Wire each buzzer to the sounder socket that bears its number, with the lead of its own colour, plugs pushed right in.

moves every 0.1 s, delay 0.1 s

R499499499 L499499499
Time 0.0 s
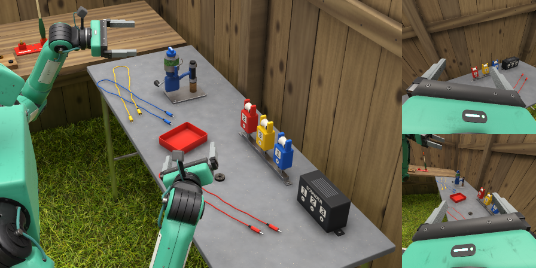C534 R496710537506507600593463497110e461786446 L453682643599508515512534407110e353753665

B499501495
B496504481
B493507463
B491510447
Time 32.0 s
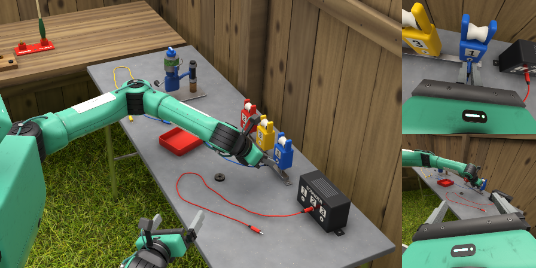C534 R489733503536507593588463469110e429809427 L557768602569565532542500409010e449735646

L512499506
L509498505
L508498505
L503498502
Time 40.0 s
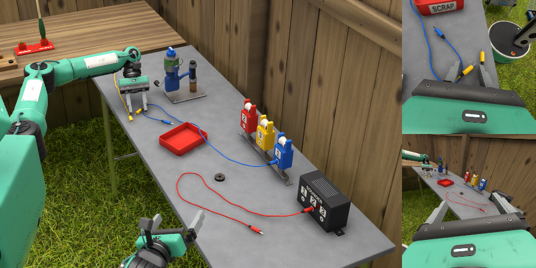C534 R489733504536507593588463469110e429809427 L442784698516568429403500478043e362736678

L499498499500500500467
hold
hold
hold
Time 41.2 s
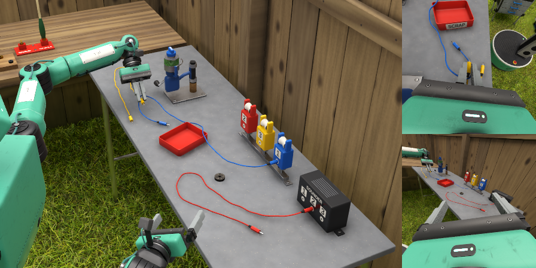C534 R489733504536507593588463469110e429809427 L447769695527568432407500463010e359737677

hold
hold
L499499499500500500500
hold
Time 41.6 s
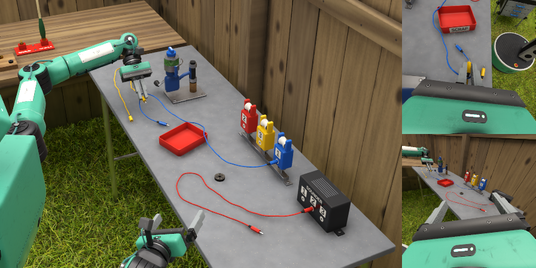C534 R489733504536507593588463469110e429809427 L448768695528568432408500462010e358737677

hold
hold
hold
hold
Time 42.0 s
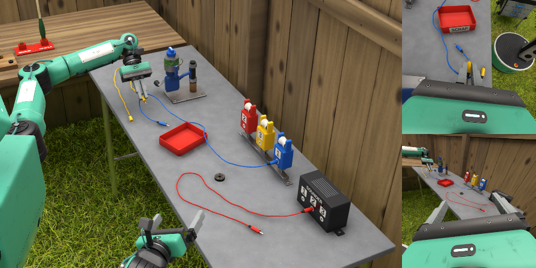C534 R489733504536507593588463469110e429809427 L448768695528568432408500462010e358737677

hold
hold
L507495495499496499500
L516491491497492498500
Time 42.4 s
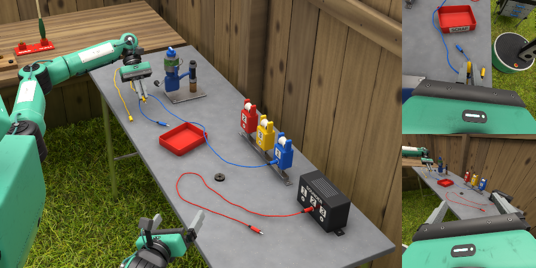C534 R489733504536507593588463469110e429809427 L448768695529568432408500461010e358737677

L526487487495488497500
L534485484494484496500
L540485482494482495500
L541485481494481495500e500503500
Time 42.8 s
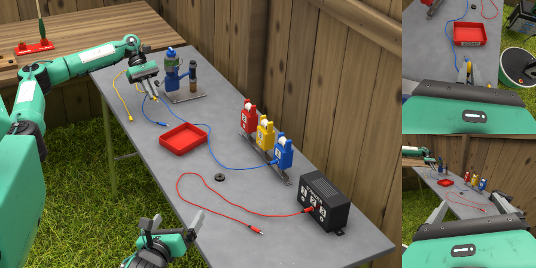C534 R489733504536507593588463469110e429809427 L461763690544562435417501444010e357737677

L542486480495481496500e501503500
L543488479496480497500e504501501
L544491479497480498500
L545493478498480498500
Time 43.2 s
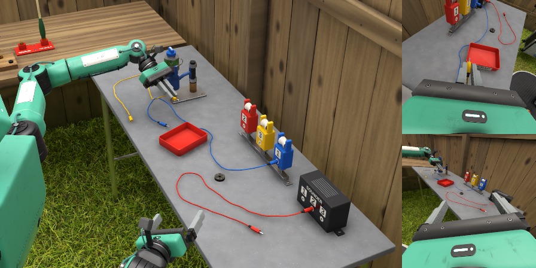C534 R489733504536507593588463469110e430809427 L482758680565555448438500421010e358737677

L545496477499480500500
L544498475500480501500
L542500472501480502500
L539501469501480502500
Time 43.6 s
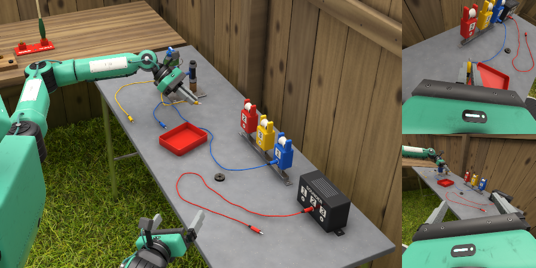C534 R489733504536507593588463469110e430809427 L498758672576556466460499409010e363735678

L535502465501481503500
L531503461501481504500
L527503457500480504500
L523503455500480504500
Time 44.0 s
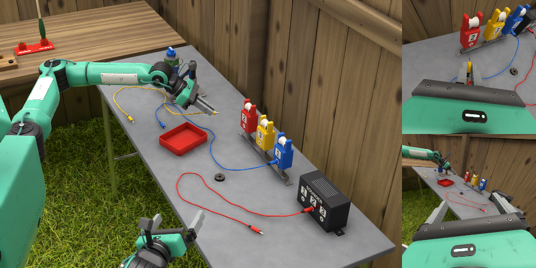C534 R489733504536507593588463469110e430809427 L514760655579561492490499400010e380733678

L519503453500480505500
Re500499500 L518503451499480505500e555498491
L518504451499480504500
L519505454500481504500
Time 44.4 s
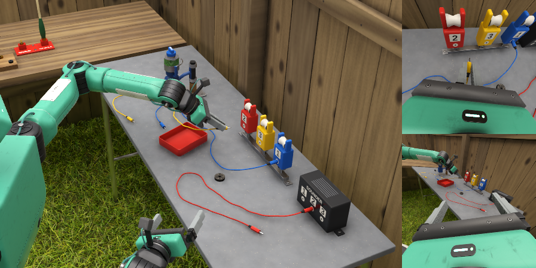C534 R489733504536507593588463469110e430809427 L522761637575565511515499401010e396734676

L524512461500481504500
L530515472499483503500
L529513487499488501500
L524507499500494500500
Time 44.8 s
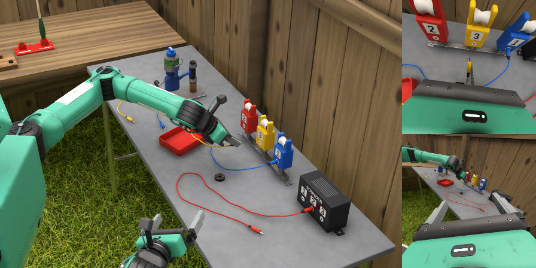C534 R490733504536507593588463469110e430809427 L534767623566569530541500409010e425734665

L513502503
L505499502
hold
hold
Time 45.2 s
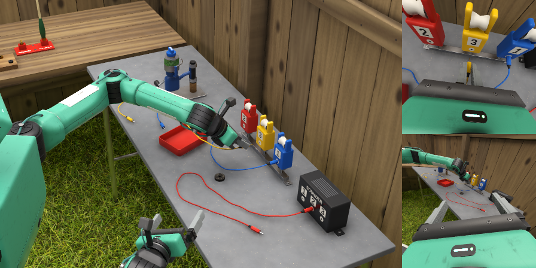C534 R489733504536507593588463469110e430809427 L538768624566568531543500410010e428735663

hold
hold
L499499499
hold
L498499499
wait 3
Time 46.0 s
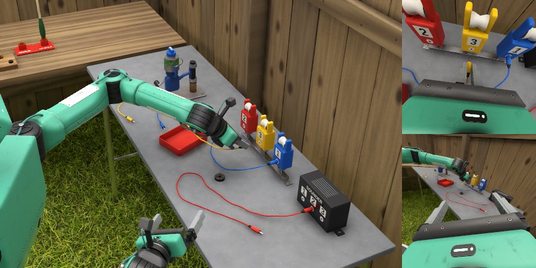C534 R489733504536507593588463469110e429809427 L538768624566568531542500409010e428735663

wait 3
L506500503e506497497
L513500506
L514500506
L510499504500500499500
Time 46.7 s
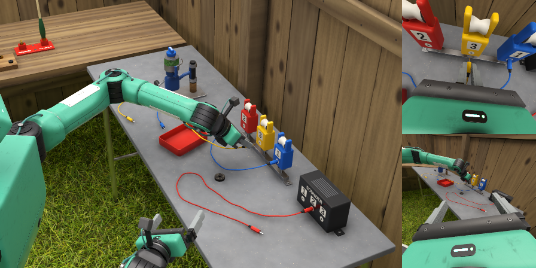C534 R489733504536507593588463469110e429809427 L542768626566568531542500409010e429734663

L507498503
L506498503
hold
hold
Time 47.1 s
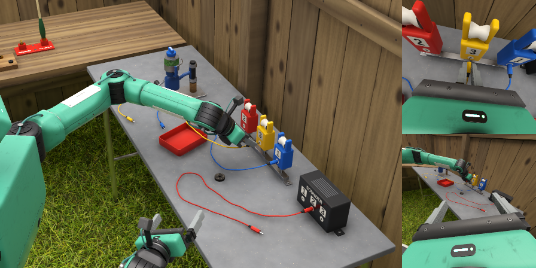C534 R489733504536507593588463469110e429809427 L544768627566569531542500409010e430734661

hold
L501499500
L499499499
hold
hold
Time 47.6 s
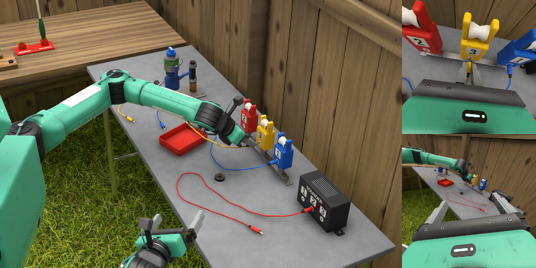C534 R489733504536507593588463469110e429809427 L544768627566568531543500410010e430734662

L502499500
L504499501
hold
hold
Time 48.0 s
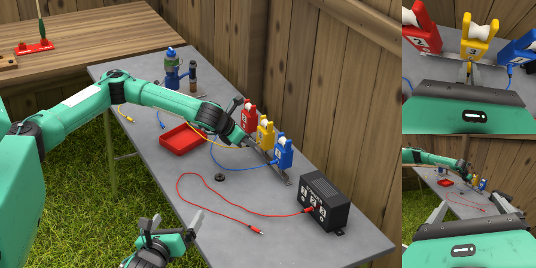C534 R489733504536507593588463469110e429809427 L544768627566569531543500410010e431734661

L502500500
L500501499
hold
hold
L502499501
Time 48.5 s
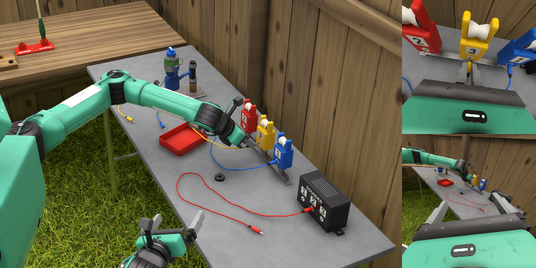C534 R489733504536507593588463469110e429809427 L544769627566568531543500410010e430734661

L504499502
L505499502
hold
hold
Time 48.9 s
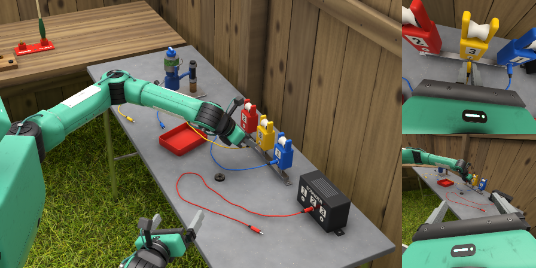C534 R489733503536507593588463469110e429809427 L544769627566569531542500409010e431734661

L502499501
L499499500
L498498500
hold
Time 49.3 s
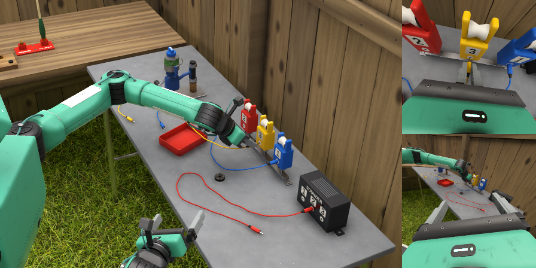C534 R490733504536507593588463469110e429809427 L544769627566568531542500409010e430734661

L501498500
L504498501
hold
hold
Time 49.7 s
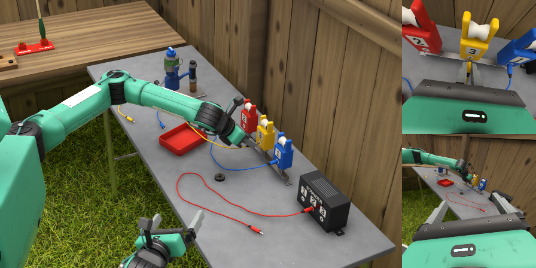C534 R489733504536507593588463469110e429809427 L544769627566569531543500409010e431734661

hold
L501499500
L499500499
hold
L500500500
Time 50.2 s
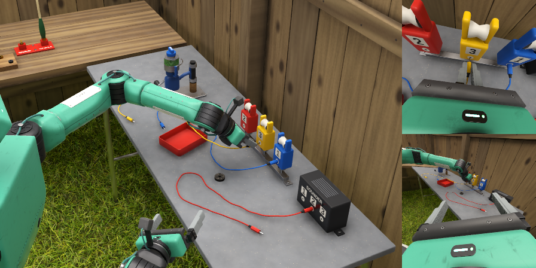C534 R489733504536507593588463469110e429809427 L544769627566568531543500410010e430735661

L502499501
L504499502
hold
L504499502
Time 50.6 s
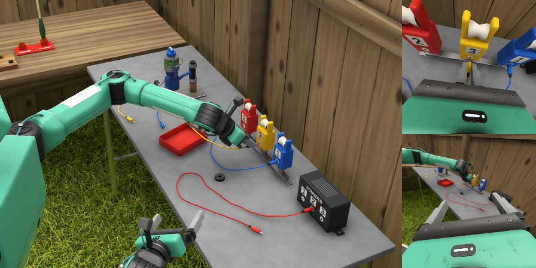C534 R489733504536507593588463469110e429809427 L544769627566569531542500409010e431735661

hold
L504499502
hold
L501499501
L497499499
L495498498502500495500
L494497496503500493500
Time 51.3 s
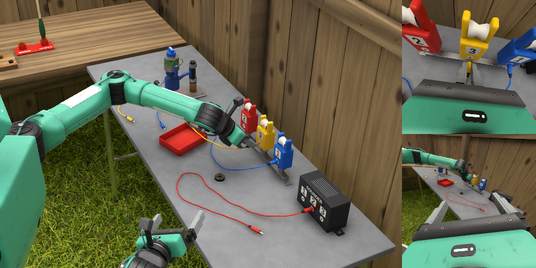C534 R490733504536507593588463469110e430809427 L544769627567568531542500409010e430735662

hold
hold
L499498499
hold
hold
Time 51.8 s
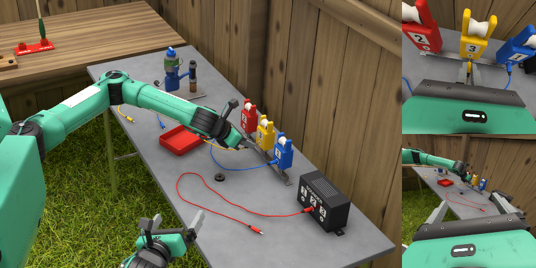C534 R489733504536507593588463469110e430809427 L543769626570563533542500409010e429736663

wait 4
L501499501
L504499502
L506499502
L505498502
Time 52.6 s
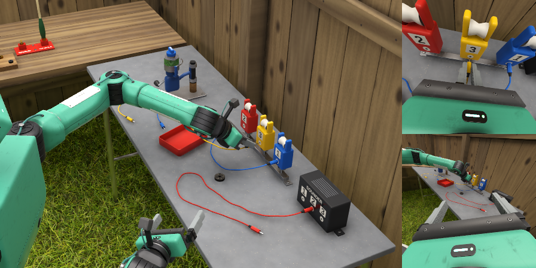C534 R489733504536507593588463469110e429809427 L544769627570563533542500409010e429736662

L503498501
hold
hold
hold
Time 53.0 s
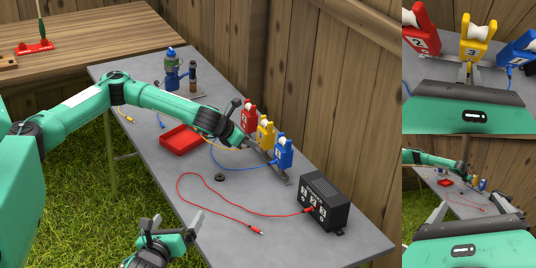C534 R489733504536507593588463469110e429809427 L545769627570563532542500409010e430736662

L505498502
L509498504e505497497
L512499505
L514499506
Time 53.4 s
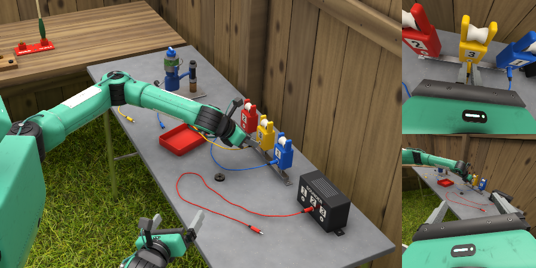C534 R489733504536507593588463469110e430809427 L546769628570564532542500409010e431735661

hold
hold
L503499501
L498499499
